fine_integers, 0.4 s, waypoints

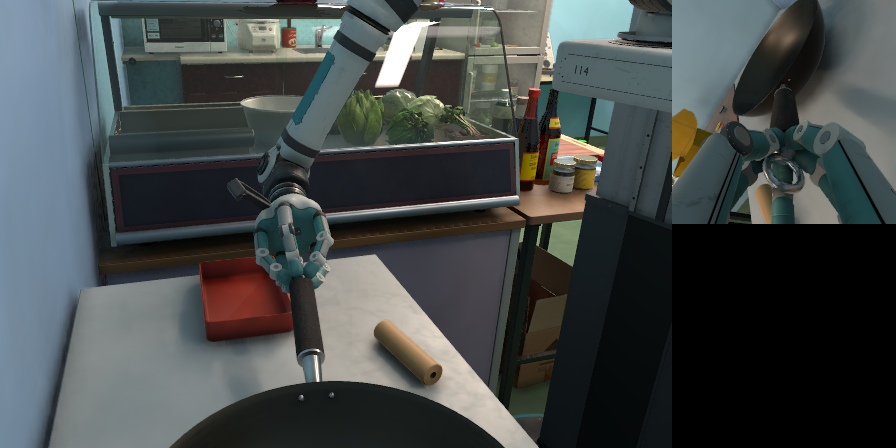R 659 -56 124, 35 90 -26, -34 -14 -93, 13, tips 0 -12 146, 12 -4 146, 9 12 147, -11 13 148, -14 -5 146. Base. Camera 965 550 480, -47 -79 -38, -86 50 2
65949,-5606,12395,-17438,5784,-655,1302,0,-1212,14627,1229,-389,14649,896,1194,14653,-1062,1261,14763,-1364,-544,14604,0,0,0

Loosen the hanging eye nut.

65763,-5602,12354,-18866,-1970,-6584,7,0,-259,14068,-131,20,13787,8,87,13953,208,39,13861,-162,358,13904,-2,-5,-2
